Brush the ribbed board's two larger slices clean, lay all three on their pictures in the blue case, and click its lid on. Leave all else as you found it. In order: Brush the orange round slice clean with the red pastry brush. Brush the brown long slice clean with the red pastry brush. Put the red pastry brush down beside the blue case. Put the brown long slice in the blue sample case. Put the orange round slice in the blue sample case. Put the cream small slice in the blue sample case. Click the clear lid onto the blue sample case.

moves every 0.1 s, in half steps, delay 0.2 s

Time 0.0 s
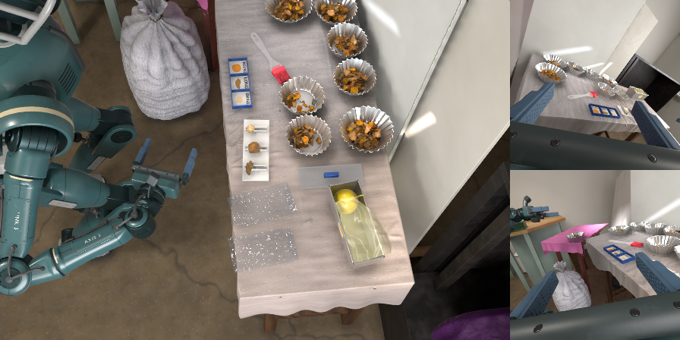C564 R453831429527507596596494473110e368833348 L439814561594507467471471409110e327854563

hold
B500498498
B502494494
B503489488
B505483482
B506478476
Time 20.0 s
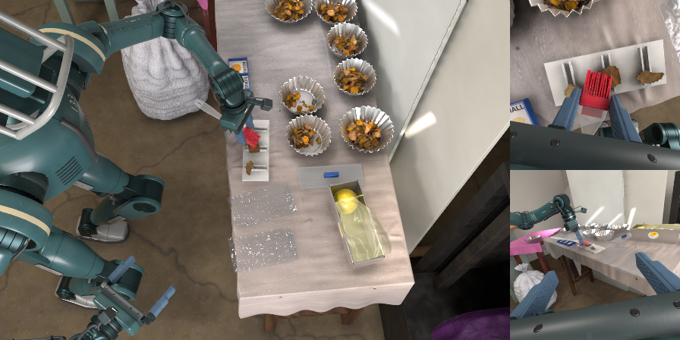C564 R447831347561507579580494440110e338833303 L500860451521597491458501409040e451822517

L472500504
L488502533
L514502541
L532500528
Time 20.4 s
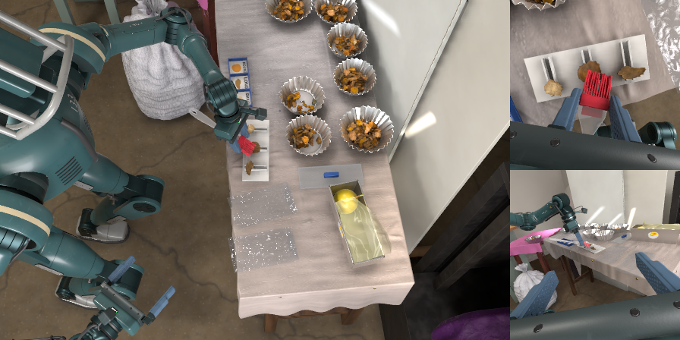C564 R447831347561507579580494440110e338833303 L495859447521597491457501410040e451823516

L528500496
L512502467
L486502459
L468500472
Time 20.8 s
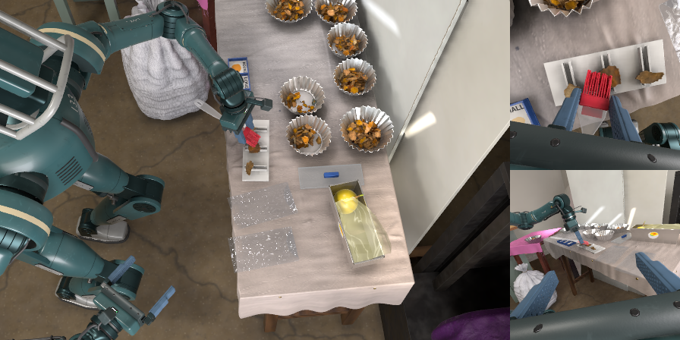C564 R447831347561507579580494440110e338833303 L500860452521597491458501409040e449821519

L472500506
L490502533
L512502541
L532502530
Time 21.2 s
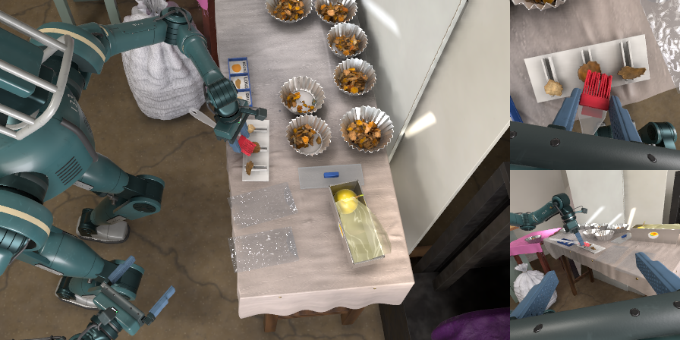C564 R447831347561507579580494440110e338833303 L495860447521597491457501410040e451823516

L528500496
L512500465
L486500459
L468500472
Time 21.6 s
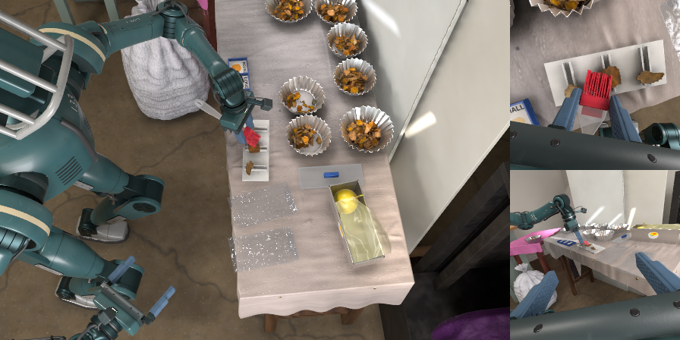C564 R447831347561507579580494440110e338833303 L500860452521597491458501409040e449821519

L472502506
L490502533
L514500541
L532500528
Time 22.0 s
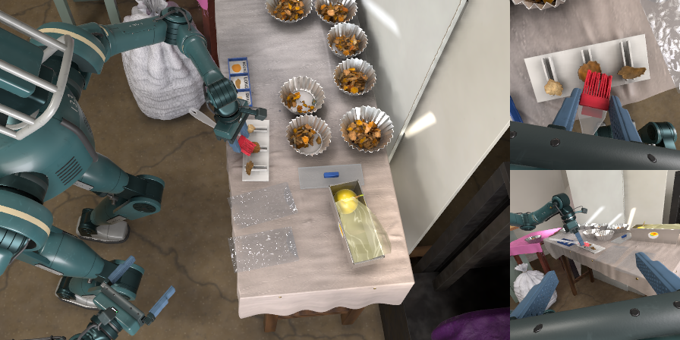C564 R447831347561507579580494440110e338833303 L495860448522597491457501410040e449822518

L528502494
L512500465
L486500459
L468500472
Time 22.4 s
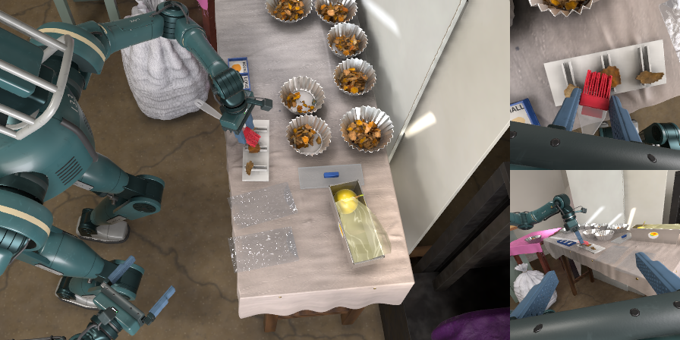C564 R447831347561507579580494440110e338833303 L500860451521597491458501409040e451822516

L476502503
L492502529
L502500528
hold
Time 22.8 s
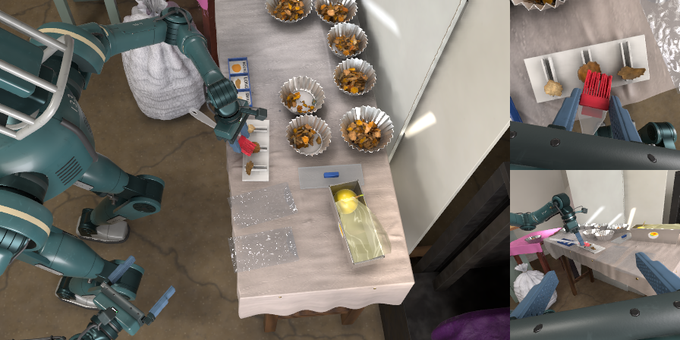C564 R447831347561507579580494440110e338833303 L496860446522597491457501410040e451823516

hold
hold
L502502502
L515502513
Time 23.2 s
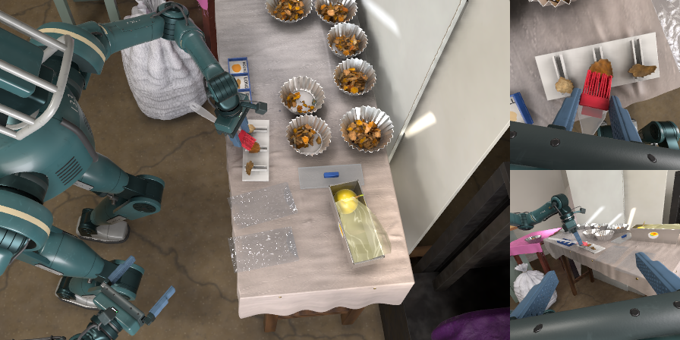C564 R447831347561507579580494440110e338833303 L496860450521597491457501409040e449822519

L525502521500500498500
L522502499
L510502469500500500500
L486502459
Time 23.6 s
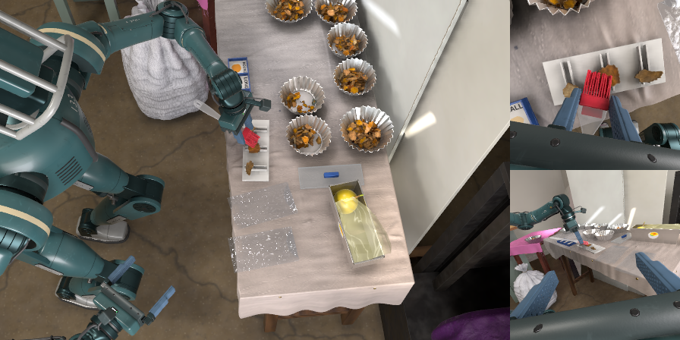C564 R447831347561507579580494440110e338833303 L499860453522597491457501410040e449821519

L468502472
L470502504
L488502533
L514502541
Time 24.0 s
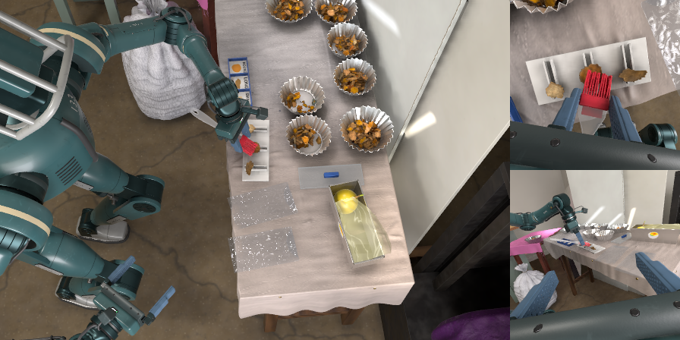C564 R447831347561507579580494440110e338833303 L495860447522597491457501410040e450823517

L532502530
L528502496
L512502467
L488502459
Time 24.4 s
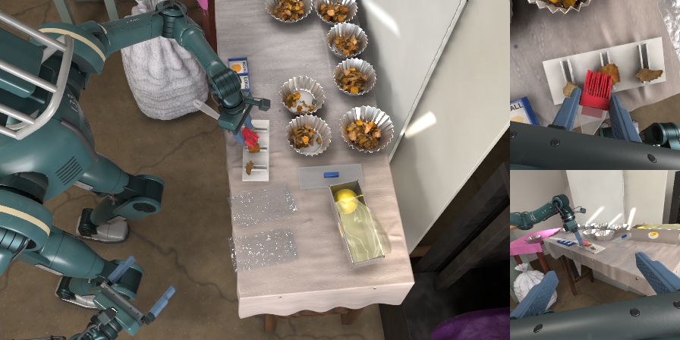C564 R447831347561507579580494440110e338833303 L499860453522597491457501410040e448821520

L468502470
L470502504
L488502533
L514502541
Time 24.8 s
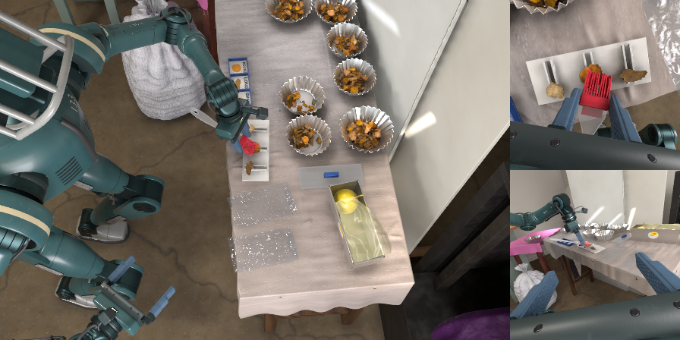C564 R447831347561507579580494440110e338833303 L496860446522597491457501410040e451823516

L532502528
L528502496
L512502467
L486502459
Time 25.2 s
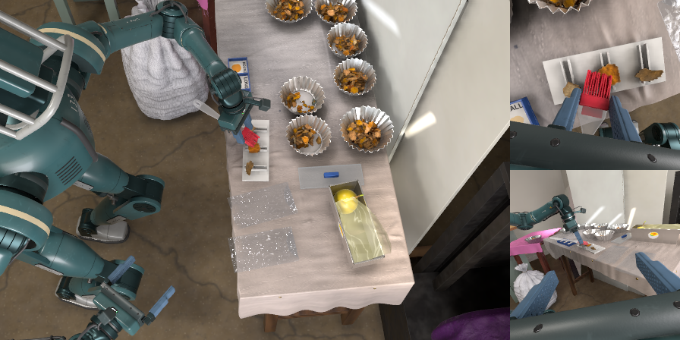C564 R447831347561507579580494440110e338833303 L499860453522597491457501410040e448822520

L468502470
L470502504
L488502533
L514502541
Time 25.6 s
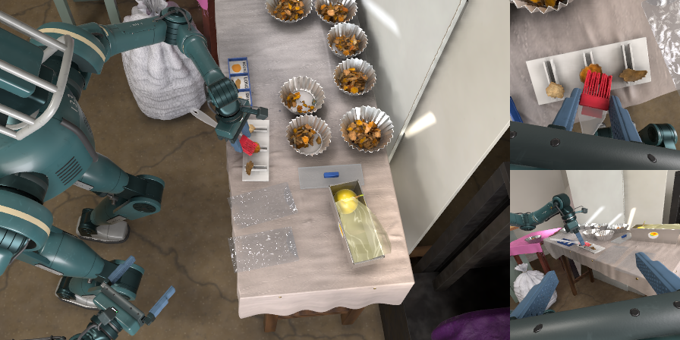C564 R447831347561507579580494440110e338833303 L495860447522597491457501410040e450823517

L532502528
L528502496
L512502467
L487502457
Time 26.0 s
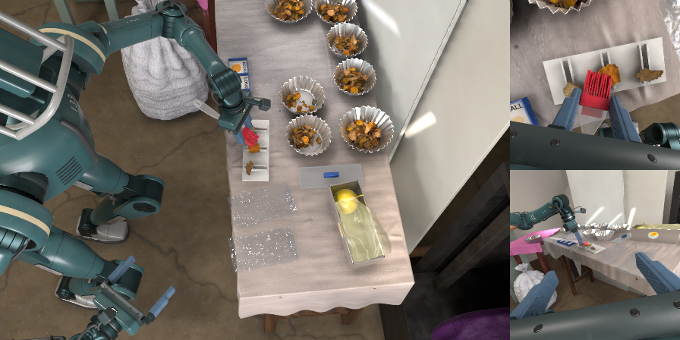C564 R447831347561507579580494440110e338833303 L500860452522597491457501410040e449822519

L468502468
L470502502
L488502533
L512502541
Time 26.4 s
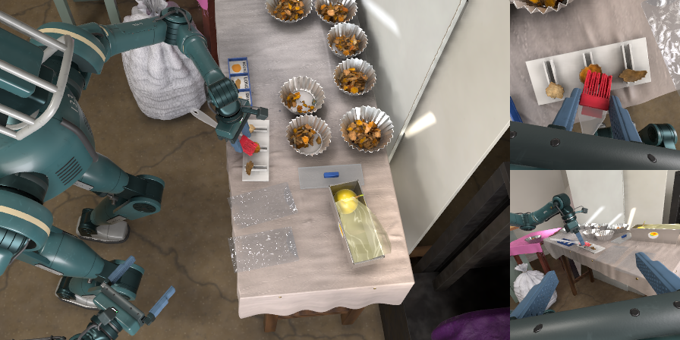C564 R447831347561507579580494440110e338833303 L496860446522597491457501410040e451823516

L530502530
L528502496
L512502465
L487502457
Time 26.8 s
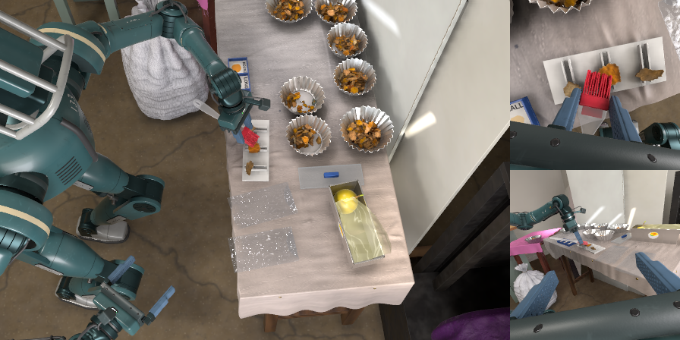C564 R447831347561507579580494440110e338833303 L500860452522597491457501410040e449822519

L468502468
L470502502
L488502533
L514502541
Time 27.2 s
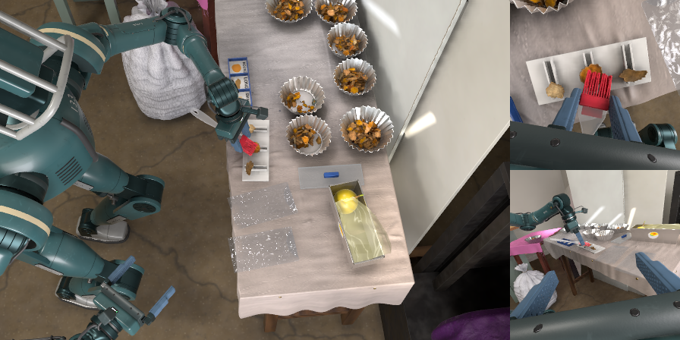C564 R447831347561507579580494440110e338833303 L496860447522597491457501410040e450823517

L532502528
L528502496
L512502467
L485502457
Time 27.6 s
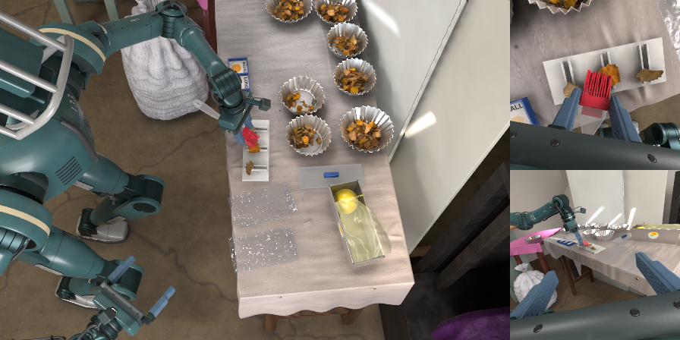C564 R447831347561507579580494440110e338833303 L499860453522597491457501410040e448822520

L468502468
L474502500
L492502527
L502502526
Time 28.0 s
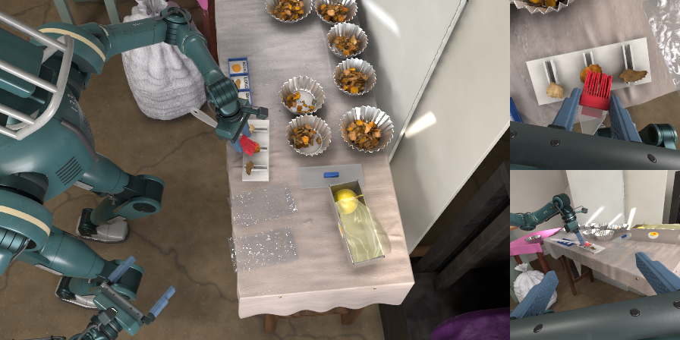C564 R447831347561507579580494440110e338833303 L496860446522597491457501410040e451823516

hold
hold
L500502500
L500500498
L497486482502498500500
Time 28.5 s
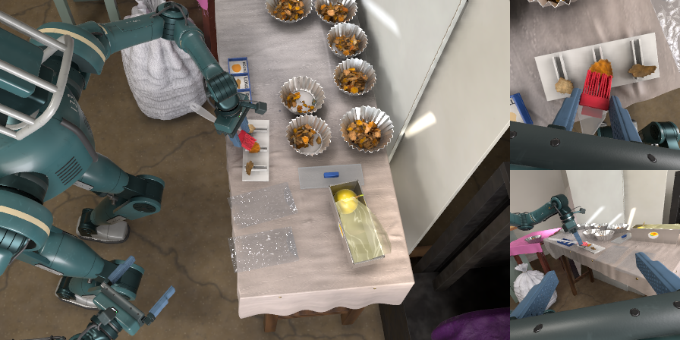C564 R447831347561507579580494440110e338833303 L496860450522597491457501410040e449822519

L496472464
L495474448500496500500
L493492442500494502500
L493510442500494500500
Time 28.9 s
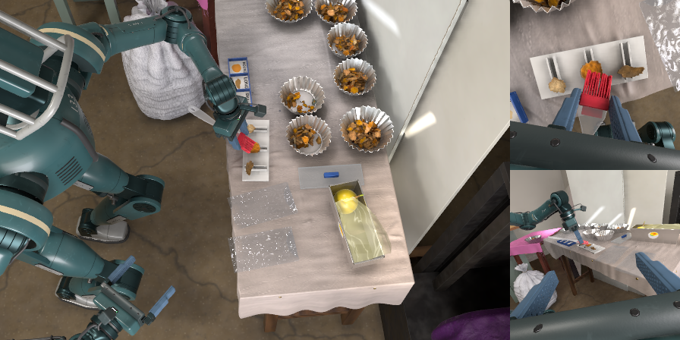C564 R447831347561507579580494440110e338833303 L495856444522597492459501409040e453822513

L493520448500496500500
L496516468
hold
hold
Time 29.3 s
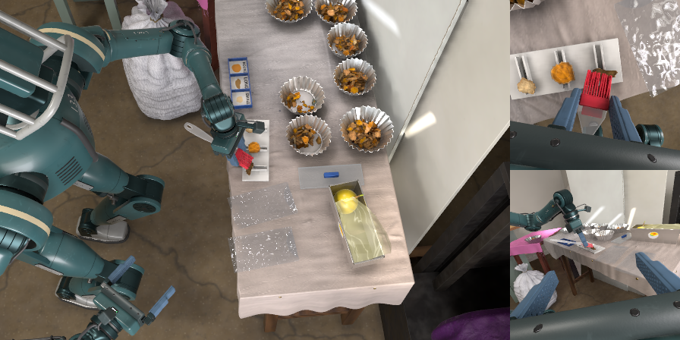C564 R447831347561507579580494440110e338833303 L494859433522597493462501408040e457825505

L500500500
hold
L500502498
L500502500500498500500
L503502516
L506500530
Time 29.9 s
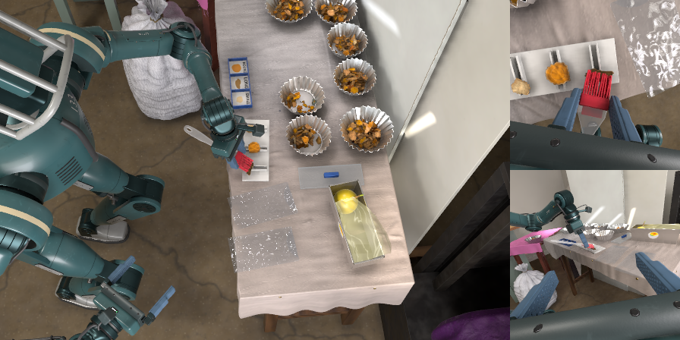C564 R447831347561507579580494440110e338833303 L494859433522597492462501408040e457825505

L504500508
L500502472
L495502452
L489500457
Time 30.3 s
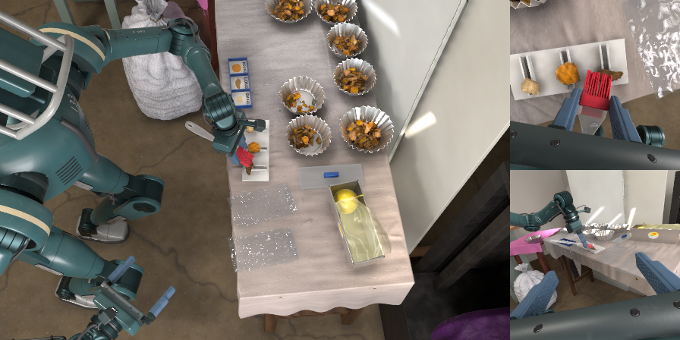C564 R447831347561507579580494440110e338833303 L495859435522597492462501407040e457825505

L490500493
L496502528
L505502548
L511502543
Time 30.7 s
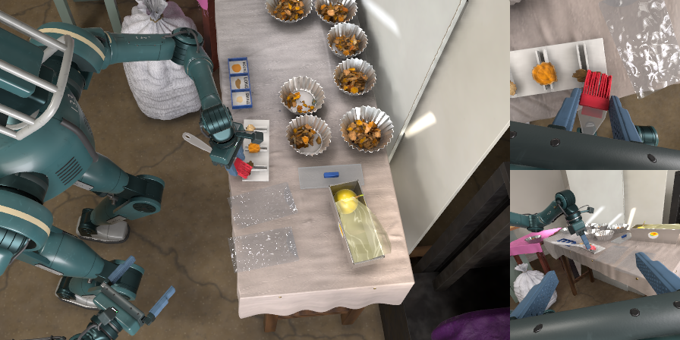C564 R447831347561507579580494440110e338833303 L493859429522597493462502407040e458826501

L510500507
L504502472
L495502450
L487502457
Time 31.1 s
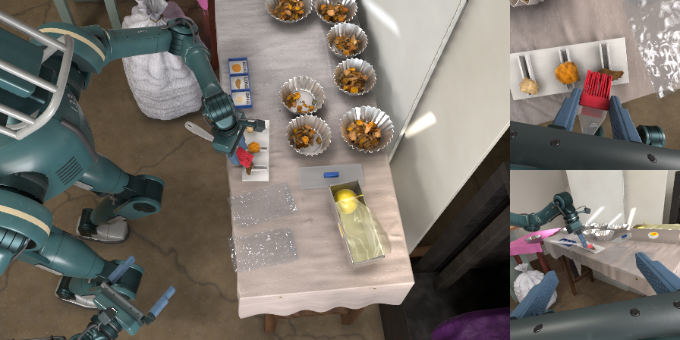C564 R447831347561507579580494440110e338833303 L495860436522597492462501407040e455825507

L488502493
L496502530
L507502548500500500500
L513502543
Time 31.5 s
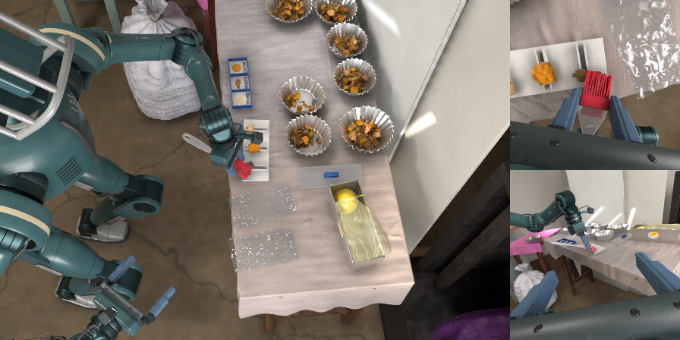C564 R447831347561507579580494440110e338833303 L493860429522597493462502407040e458826501

L510502507
L504502472
L493502452
L488502459
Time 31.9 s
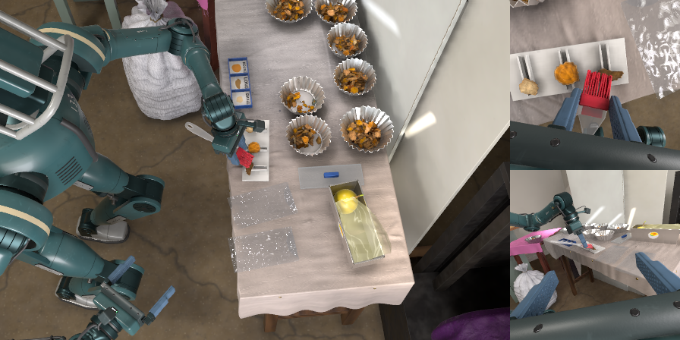C564 R447831347561507579580494440110e338833303 L495860436522597492462501407040e455825507

L490502493
L496502528
L505502548
L513502543
